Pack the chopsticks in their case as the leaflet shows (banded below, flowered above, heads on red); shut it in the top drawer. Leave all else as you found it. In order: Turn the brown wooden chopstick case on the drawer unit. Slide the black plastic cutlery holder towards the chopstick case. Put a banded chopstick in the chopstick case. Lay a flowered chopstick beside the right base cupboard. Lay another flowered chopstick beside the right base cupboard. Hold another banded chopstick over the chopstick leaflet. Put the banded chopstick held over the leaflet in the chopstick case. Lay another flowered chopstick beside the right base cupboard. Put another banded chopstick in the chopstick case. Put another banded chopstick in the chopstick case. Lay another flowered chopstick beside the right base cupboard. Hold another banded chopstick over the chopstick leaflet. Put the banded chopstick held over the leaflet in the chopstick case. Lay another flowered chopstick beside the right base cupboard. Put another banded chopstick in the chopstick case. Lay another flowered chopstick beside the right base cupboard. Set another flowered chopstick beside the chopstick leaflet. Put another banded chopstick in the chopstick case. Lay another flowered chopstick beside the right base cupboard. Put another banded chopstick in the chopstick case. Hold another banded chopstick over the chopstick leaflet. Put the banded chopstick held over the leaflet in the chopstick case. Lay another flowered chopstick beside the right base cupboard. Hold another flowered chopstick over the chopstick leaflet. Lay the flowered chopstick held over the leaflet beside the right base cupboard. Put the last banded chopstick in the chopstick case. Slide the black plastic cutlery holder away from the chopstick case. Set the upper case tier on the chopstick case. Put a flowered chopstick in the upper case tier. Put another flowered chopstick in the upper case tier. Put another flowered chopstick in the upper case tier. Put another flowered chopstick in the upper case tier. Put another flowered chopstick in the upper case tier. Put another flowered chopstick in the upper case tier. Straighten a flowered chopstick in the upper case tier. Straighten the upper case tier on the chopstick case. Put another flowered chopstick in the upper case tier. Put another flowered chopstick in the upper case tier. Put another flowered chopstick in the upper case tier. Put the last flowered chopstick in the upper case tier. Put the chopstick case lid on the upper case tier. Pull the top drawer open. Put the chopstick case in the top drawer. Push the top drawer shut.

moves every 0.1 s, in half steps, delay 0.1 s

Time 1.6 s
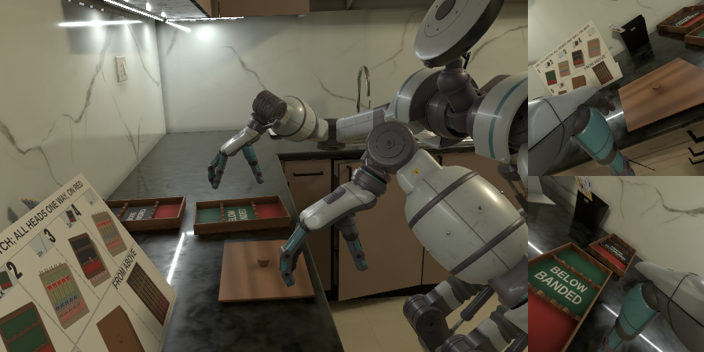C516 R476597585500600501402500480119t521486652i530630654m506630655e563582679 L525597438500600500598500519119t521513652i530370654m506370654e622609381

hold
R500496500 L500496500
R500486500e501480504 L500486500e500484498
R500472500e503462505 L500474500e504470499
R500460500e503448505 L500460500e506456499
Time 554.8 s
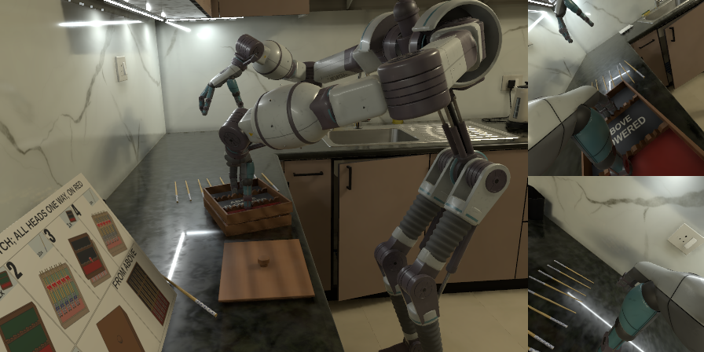C516 R460553674500600501402500482119t521486652i530630654m506630654e551531768 L481600558500600502525502403102t521502653i534378655m509382655e572517467

Lt500504500i500497500m500494500
Lt500509500i500495499m500490500
Lt501510499i500495499m500490500
Lt501505500i500497499m500491500
Lt500502500
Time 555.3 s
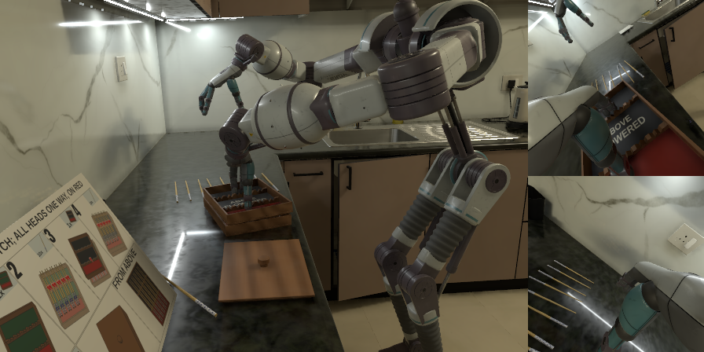C516 R460553674500600501402500482119t521486652i530630654m506630654e551531768 L481601558500600502525502403116t521510653i534374655m509374655e572517467

hold
Li500502501
Lt500498501m500501500
Lt500493502i500504501m500503500
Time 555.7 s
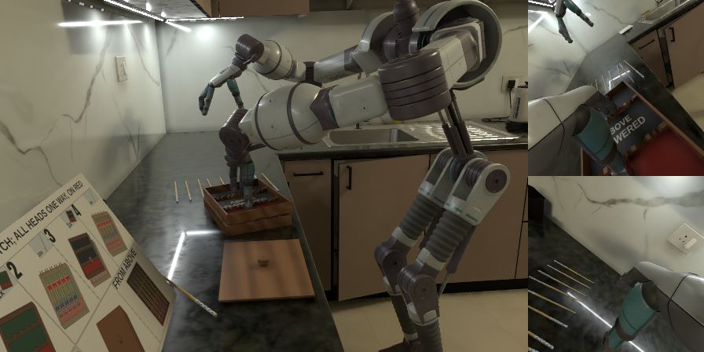C516 R460553674500600501402500482119t521486652i530630654m506630654e551531768 L481601558500600503525503403119t521512652i534371654m509369654e572517467

Lt500489503i500504501m500505501
Lt500484503i500504501m500508501
L501498498t500485503i500504501m500507501
L499490497t500490502i500502501e498488499
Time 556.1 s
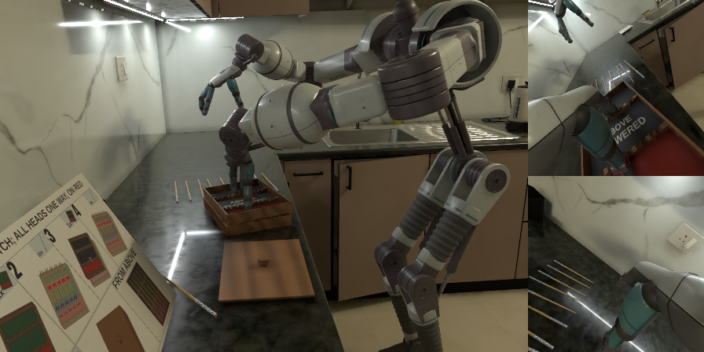C516 R460553674500600501402500482119t521486652i530630654m506630654e551531768 L481600558500600502525502403109t521505654i533378656m509373655e572517467

L499476497t500494501m500502500
L500464500t499499500i500501500m500498500
L499452502t499503499i500499499m500497499
L499444502t500512497i500494498m500496499
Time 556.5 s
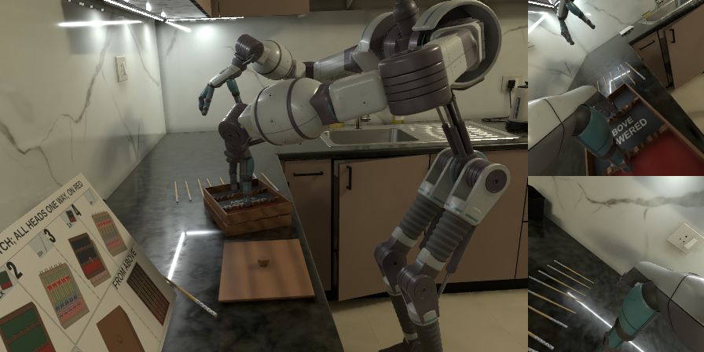C516 R460553674500600501402500482119t521486652i530630654m506630654e551531768 L481596558500600502525502403099t522498656i533380656m509377655e572515466

L498440499e503470495
L500442500
L500454500
L500466500t500501500
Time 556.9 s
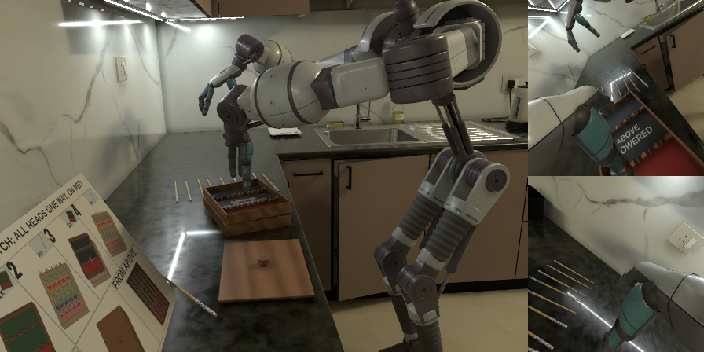C516 R460553674500600501402500482119t521486652i530630654m506630654e551530768 L481584558500600502525502403115t521509653i533374655m509374654e573509465

L500478500
L500486500
L500494500
hold
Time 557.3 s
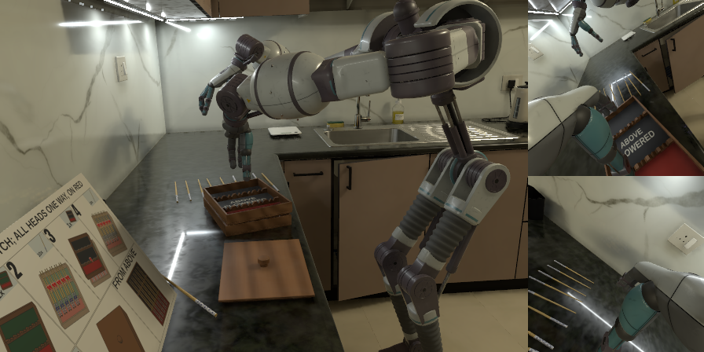C516 R460553674500600501402500482119t521486652i530630654m506630654e551531768 L481579558500600502525502403116t521511653i533374655m509374654e573508464

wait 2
Lm500501500
Lt500501500i497499500m499518499
Lt500502499i492498499m498548483
Lt500503499i492497499m499565456
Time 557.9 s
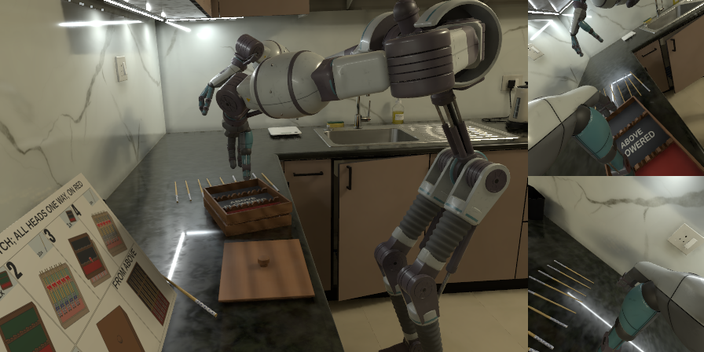C516 R460553674500600501402500482119t521486652i530630654m506630654e551531768 L481579558500600502525502403112t521511653i532373654m508384654e573508465

Li492498498m501551442
Li495497499
hold
Lt500501500m500501494
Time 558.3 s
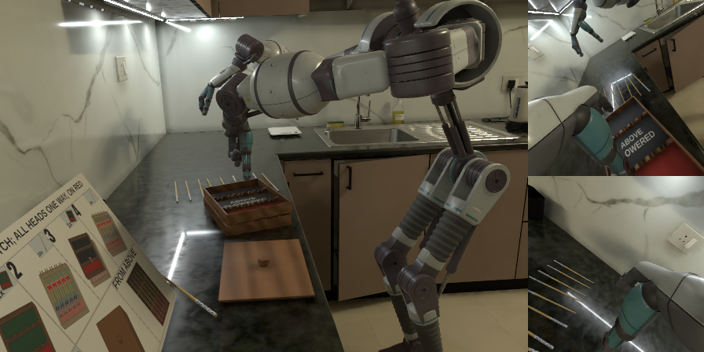C516 R460553674500600501402500482119t521486652i530630654m506630654e551531768 L481579558500600502525502403085t521513652i522371653m509445596e573508465

hold
hold
hold
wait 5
L481498514494490494500t500496501i499509502
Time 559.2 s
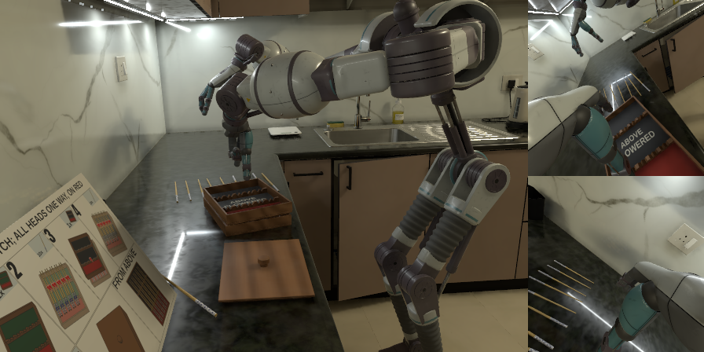C516 R460553674500600501402500482119t521486652i530630654m506630654e551531768 L481579558500600502525502403086t521514652i522371653m508445593e573508465

L462496525487478487500t500493501i499513502e445472533
L453496536484472485500t500490501i500515501e434464543
L453498536484470487500t500488501i500512501e438466544
L454498534486470489500t500490501i500510500e443470544
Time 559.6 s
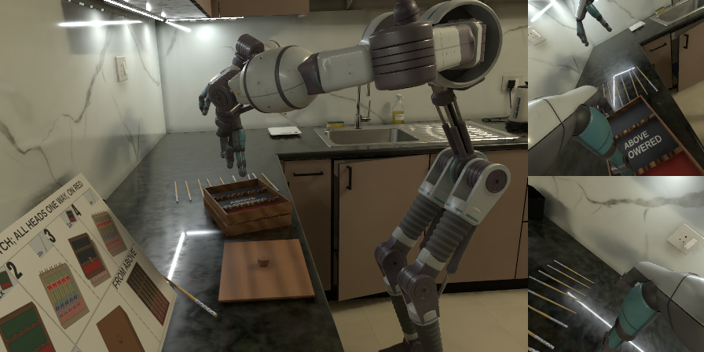C516 R460553674500600501402500482119t521486652i530630654m506630654e551531768 L476578562508600496536493407074t521508653i521383655m508445593e565503470

L456500531487468491500i500510498e443470547
L456500531487468494500t500497498i501511492
L457502534487468494500t500495499i502510487
L457502534488468497500t500492500i503509484
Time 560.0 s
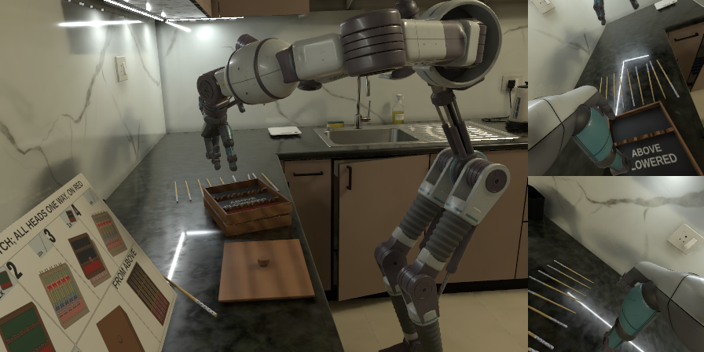C516 R460553674500600501402500482119t521486652i530630654m506630654e551531768 L467578568517598489555481419056t521498654i522398652m508445593e553497479

L458504532489466498500t500491499i502509488
L457504529490466501500t501490493i502509494e461474546
L457504529490466501500t501489486i501510498
L459506530491466503500t502489481i501510499
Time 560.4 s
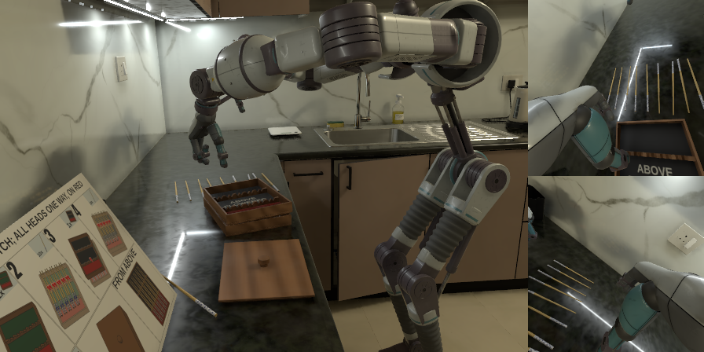C516 R460553674500600501402501482119t521486652i530630654m506630654e551531768 L458579575524596486572473436039t522487652i525410636m508445593e544493489

L462510530491466506500t501490486
L460508529493466507500t501491492i501505500
L460506529495466508500t500490498i500504500e473482542
L463510528496466509500
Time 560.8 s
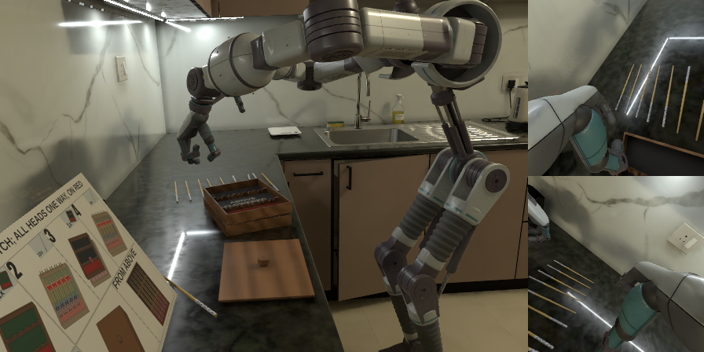C516 R460553674500600501402501482119t521486652i530630654m506630654e551531768 L449580581525596487586472457021t524474634i526420635m508445593e537490498

L463510528497466512500t500493500i500502500
L463512528499466513500t500493500
L464512527497466515500t501501499i501502499
L464514527499468516500t501496497i501508497m500500497e481496537
